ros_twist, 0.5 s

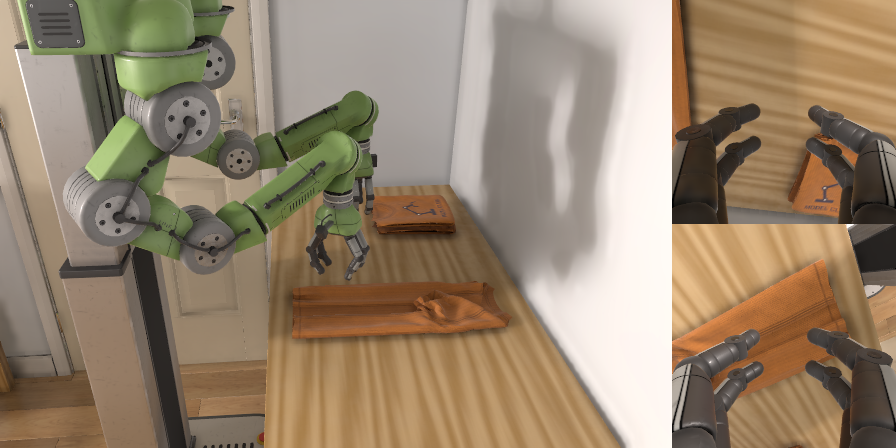R 343 -31 922, 0 0 -100, -89 45 0, 44, tips 18 -30 147, 18 30 146, -18 30 146, -18 -30 147. L 417 271 920, 0 1 -100, -17 99 1, 45, tips 18 30 146, 18 -31 147, -18 -32 147, -18 31 147. Base. Camera 263 -1036 1554, 7 88 -46, 100 -8 0

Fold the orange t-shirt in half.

right_twist: {linear: {x: -0.016, y: -0.017, z: -0.017}, angular: {x: 0.00, y: -0.01, z: 0.07}}
right_gripper: {position: 0.045}
right_thumb: {thumb_x: 0.000, thumb_y: 0.000, thumb_z: 0.000}
right_index: {index_x: 0.000, index_y: 0.000, index_z: 0.000}
right_middle: {middle_x: 0.000, middle_y: 0.000, middle_z: 0.000}
right_ring: {ring_x: 0.000, ring_y: 0.000, ring_z: 0.000}
left_twist: {linear: {x: 0.037, y: -0.044, z: -0.016}, angular: {x: 0.01, y: -0.01, z: -0.26}}
left_gripper: {position: 0.045}
left_thumb: {thumb_x: 0.000, thumb_y: 0.000, thumb_z: 0.000}
left_index: {index_x: 0.000, index_y: 0.000, index_z: 0.000}
left_middle: {middle_x: 0.000, middle_y: 0.003, middle_z: 0.000}
left_ring: {ring_x: 0.000, ring_y: -0.002, ring_z: 0.000}
cmd_vel: {linear: {x: 0.000, y: 0.000}, angular: {z: 0.000}}
